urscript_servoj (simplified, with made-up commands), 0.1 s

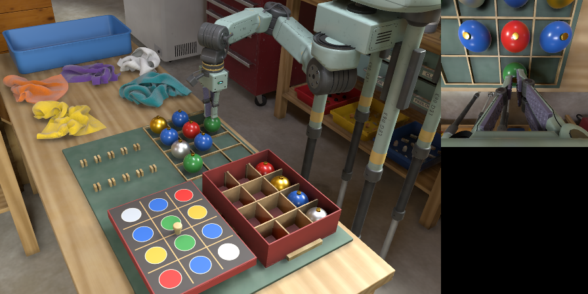R joints 105 96 -76 133 -76 96 29, 495 -208 80, 0 0 -100, 1 -100 0, 8. Torso joints 577. Base. Camera 1076 776 751, -43 -69 -58, -86 52 2
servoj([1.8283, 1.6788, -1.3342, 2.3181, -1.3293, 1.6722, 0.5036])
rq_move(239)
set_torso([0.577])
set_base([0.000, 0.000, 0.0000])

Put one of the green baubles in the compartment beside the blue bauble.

servoj([1.8215, 1.7158, -1.2645, 2.2922, -1.2575, 1.7033, 0.5025])
rq_move(243)
set_base([0.000, 0.000, 0.0002])
